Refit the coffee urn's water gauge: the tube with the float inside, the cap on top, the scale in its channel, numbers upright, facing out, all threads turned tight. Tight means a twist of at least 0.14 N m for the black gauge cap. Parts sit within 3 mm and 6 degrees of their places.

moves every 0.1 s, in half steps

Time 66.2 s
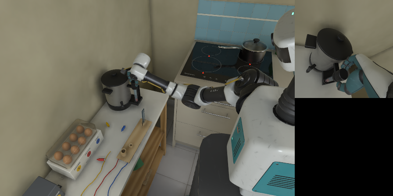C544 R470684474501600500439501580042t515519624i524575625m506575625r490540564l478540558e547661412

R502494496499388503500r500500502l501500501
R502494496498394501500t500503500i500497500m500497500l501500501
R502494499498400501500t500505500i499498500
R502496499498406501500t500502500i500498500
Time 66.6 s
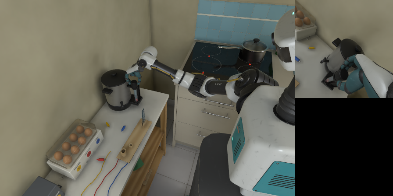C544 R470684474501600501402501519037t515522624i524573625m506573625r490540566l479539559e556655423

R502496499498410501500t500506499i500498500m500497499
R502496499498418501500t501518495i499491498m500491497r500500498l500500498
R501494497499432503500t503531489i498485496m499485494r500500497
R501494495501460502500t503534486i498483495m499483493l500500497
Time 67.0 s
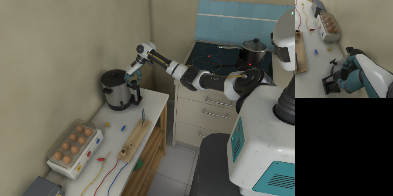C544 R470684475500600500405500468028t517527623i523570624m506570624r490540564l479539558e546644426

Rt502532487i498485496m500484494r500500497
R501492495500498500500t502533487i498483496m500483495r500500497l501501498
Rt501531488i498484496m500484495l501501498
Rt501528490i499486497m500485495r500500497l500501498
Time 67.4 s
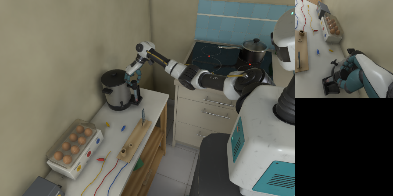C544 R470684474500600500406500465028t516527624i523569625m505570625r490540561l479540555e544643426

Rt500523492i499490497m501489496l500500498
R502494496500520500500t499518495i499493498m501491497r500501497l500500498
R501496495500546500500t499514496i499495499m500493498l500501498
R501496495502572499500t500513497i499496499m500494498r500501498l500501498
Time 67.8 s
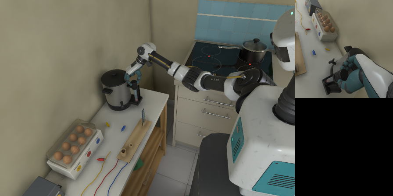C544 R470684474501600500401501485029t514526624i524569625m506570625r490541557l478541552e549646426

R501496495501584502500t500508499i500499500m500496499r500501498
R500496496501592502500t501509498i499498499l500501499
R500496496500596500500t502511497i499496499m500494498r500501499
R498496497500602500500t503513496i499494498m500491497r499501500
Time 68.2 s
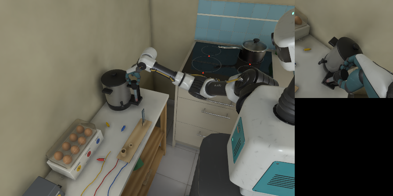C544 R470684474501600500412501547030t514526624i524570625m506571625r490542556l478542551e556656422

R499496498500608500500t503516495i499492498m500490496
R499496498500614500500t503520494i499491498m499488496
R499496498500618500500t502522493i498490498m499487496
R502494499501618497500t502523493
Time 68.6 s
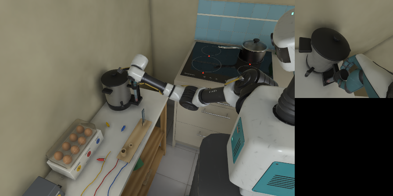C544 R469684474499600499471501596028t515527624i524569625m506570625r489543556l478542551e544661410

R502494499501614497500i498489498m500487496
R502496499501606497500t502521494i499490498
R503494498502596499500t501511497i499495499m500493498
R505494497502582499500t500501500i500500499m500499500
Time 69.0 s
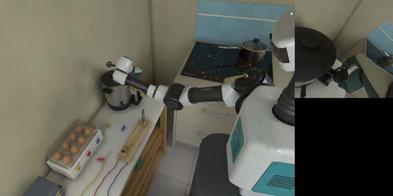C544 R469684475500600500540501592029t516526624i524569625m506570625r489543556l478542551e525651403

R507494496500556500500t500499500i500501500m500501500
R506496494500508500500t500498500i500503500m500503500
R506496494500462500500t500497500i499504500m500504500
R507496496500430500500
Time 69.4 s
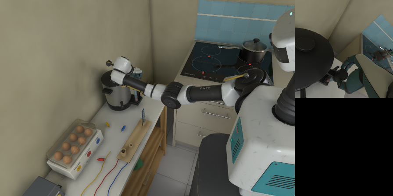C544 R469684474500600499538501592036t516523624i524573625m506574625r489543556l478542551e522648403

R505496497500412500500m500501500
R503496498500400500500t500497500r500499504l500500502
R501496497500390500500t500497500l501498505
R501496497500384500500r501497504l501496504
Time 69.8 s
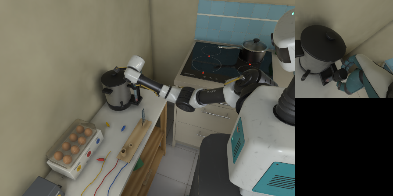C544 R470684474501600500469501595040t515520624i523574625m506575625r490541560l478541554e539661408

R501496497501380502500t500498500r500499505l501498504
R501494497499384503500i501501500r500499505l500500503
R502494496498390501500r500501503l500501503
R502494496498396501500t500501500r500500502l500500503
